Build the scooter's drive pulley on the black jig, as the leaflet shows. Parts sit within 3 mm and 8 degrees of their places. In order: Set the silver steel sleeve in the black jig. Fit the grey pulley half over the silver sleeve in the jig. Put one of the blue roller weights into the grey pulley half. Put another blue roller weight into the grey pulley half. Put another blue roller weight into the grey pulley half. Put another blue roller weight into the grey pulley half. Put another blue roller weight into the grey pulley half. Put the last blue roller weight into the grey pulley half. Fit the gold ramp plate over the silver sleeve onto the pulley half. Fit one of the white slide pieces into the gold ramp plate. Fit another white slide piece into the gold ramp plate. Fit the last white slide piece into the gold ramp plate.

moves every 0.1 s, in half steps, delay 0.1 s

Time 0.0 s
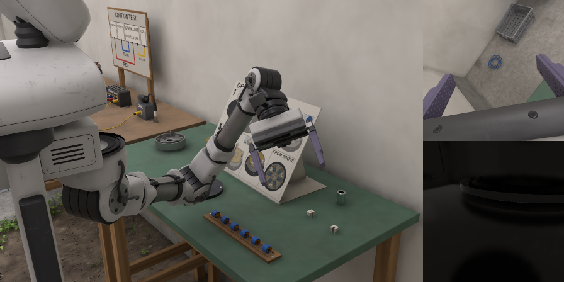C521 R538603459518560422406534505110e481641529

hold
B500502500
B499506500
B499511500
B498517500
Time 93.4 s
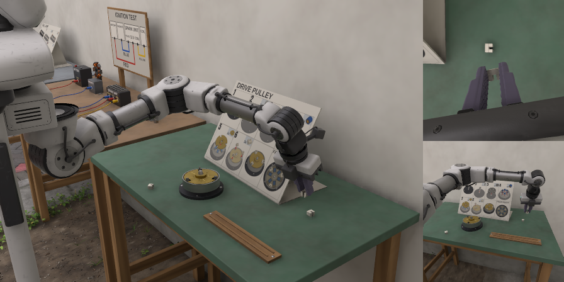C521 R556646523530591529570499429016e472589565

R405502559500506502500e418490575
R405502559500506502500e413490570
R403502557500506502500e408492565
R403502557500506502500e403496561
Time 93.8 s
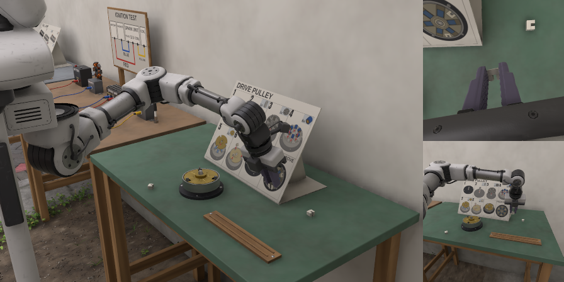C521 R536646535531591527567500426016e455586582

R405502559500506502500e395496555
R405502559500506502500
R405502559500506500500
R405502557500506500500
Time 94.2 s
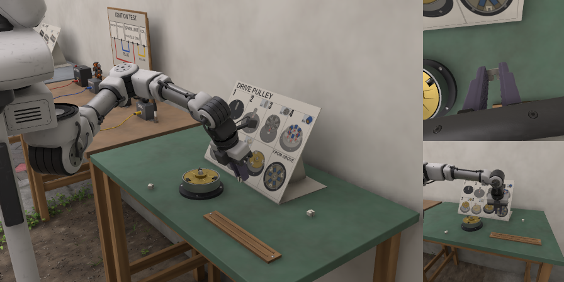C521 R516646548532591526563500422016e433585593

R405502557500506502500e374506527
R407502557500506502500e369504516
R407504557500506502500e365510508
R410506554500506502500e368516498
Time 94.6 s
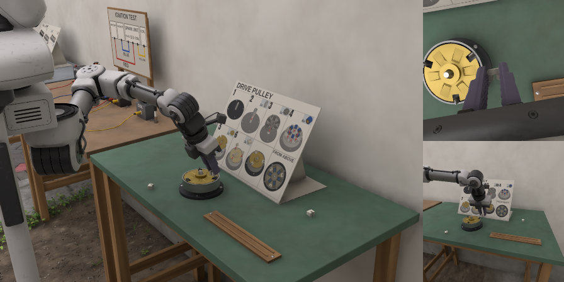C521 R496646560533591524559500420016e407586599

R423510546e386518493
R439514536500502500500e409516487
R461516524
R478514512
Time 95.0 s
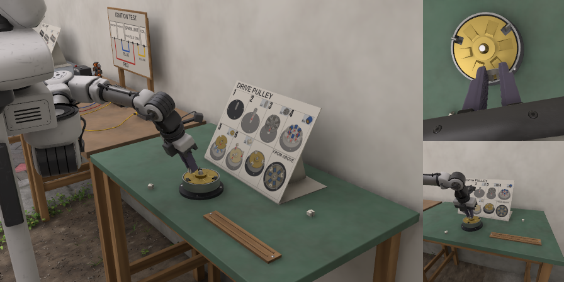C521 R481648569534591524557500418016e382590598

R491508505
hold
hold
R502510502500502500500
R502522502500504500500
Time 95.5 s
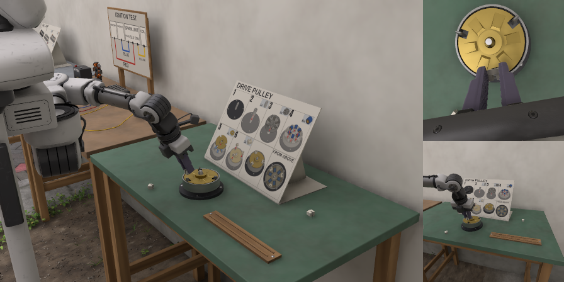C521 R479650570534591524557500418016e378591597

R500524500
R500520500498502498500
R500518500
R500518502500500500500
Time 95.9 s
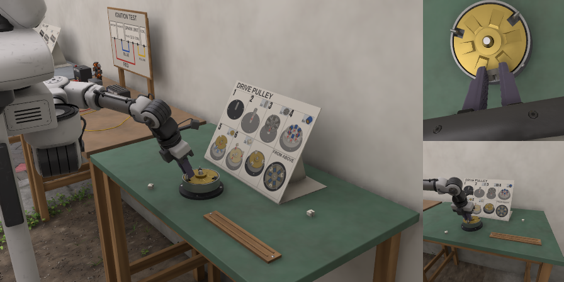C521 R479654570534591523556500417016e377594597

hold
hold
R500500500
hold
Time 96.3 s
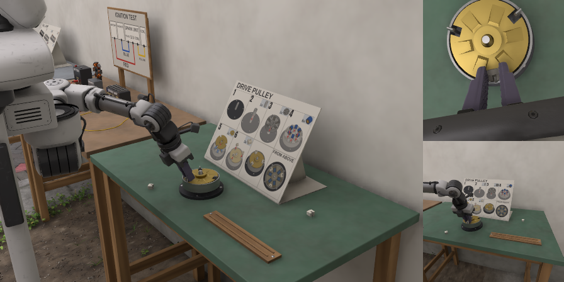C521 R479656571534591522555500417016e378595597

R500500500500500500510
R500500500500500500509
hold
hold
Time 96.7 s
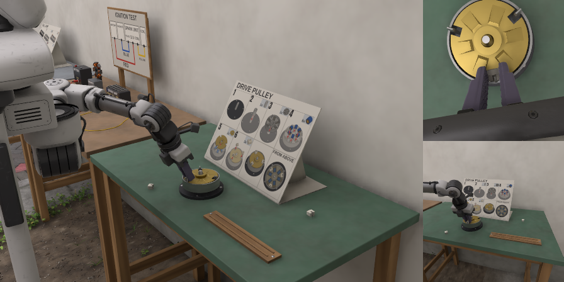C521 R479656571535591523555500417016e378595597

hold
hold
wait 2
R500486500
R502470498
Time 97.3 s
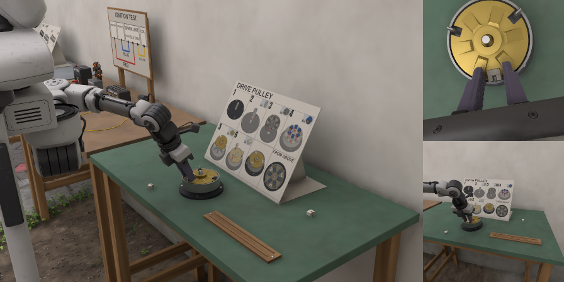C521 R479656571534591523556500417025e378595597

R517454493500494500500
R535448484500486502500
R555458475497476504500e598456510
R568474469495466505509e625458507
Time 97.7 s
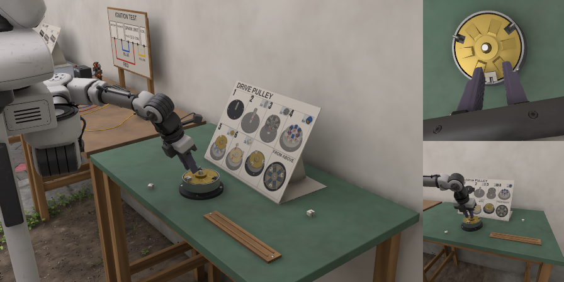C521 R483648569533591524559499420025e383591598

R572488468495462505500e634468498
R572494468495460505500e627476491
R572496468495460503500
R573498466495462503500
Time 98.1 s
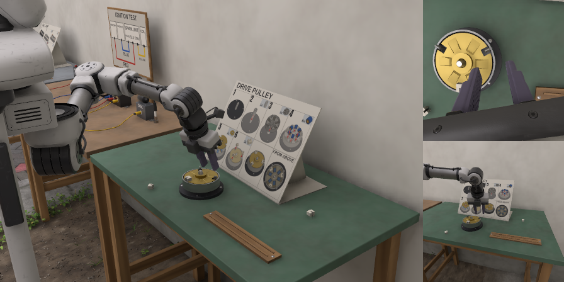C521 R497644562523594527578499438034e410583598

R573500466495462503500
R572500468493460503500
R572500468494460501500e593498463
R570500467494462501500
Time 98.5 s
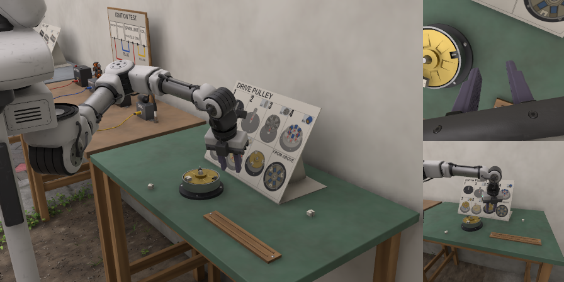C521 R513644555512595528593500463034e433583593

R571498465494462501500
R571500465492460501500
R572500468492460499500
R572500468494462499500e570506449
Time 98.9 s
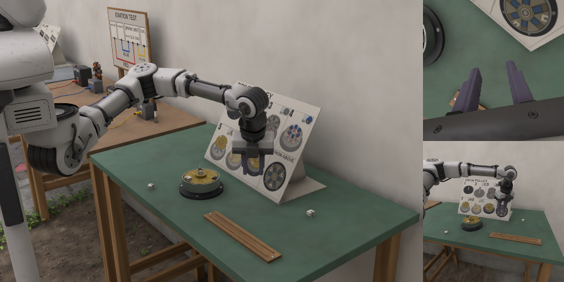C521 R528644548502597525600500491034e451584584

R572502468494462499500
R573502466494462499500
R572508468492462497500
R570514467492460497500
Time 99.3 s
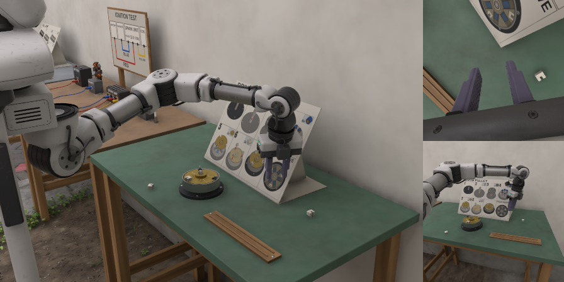C521 R543644541495598520598501519034e465587573

R568524469494460497500
R566534469495464495500
R555546475497472495500e539530450
R541554483496482497500e529528460
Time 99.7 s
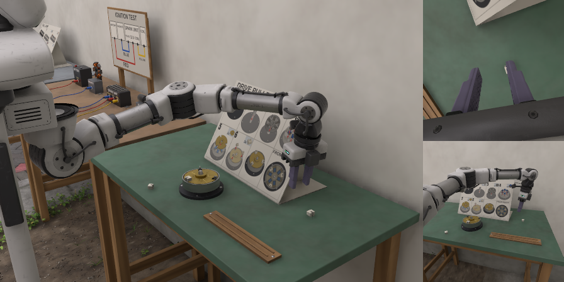C521 R557649534492599514589501546034e477593560

R524548490498490498500
R509534495
R502516500
hold
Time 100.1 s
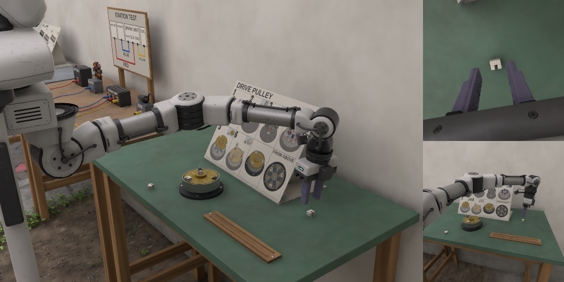C521 R563659531492599512584500554034e481598554

hold
hold
R502508500500502500500
R502520500
R502532498500502500500
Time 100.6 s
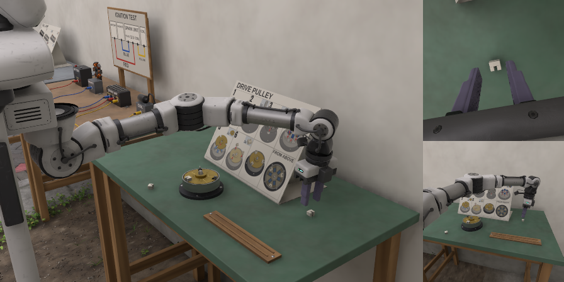C521 R563660531493599512584500554034e481599555

R502536498
R500532500
R500520500
R500510500
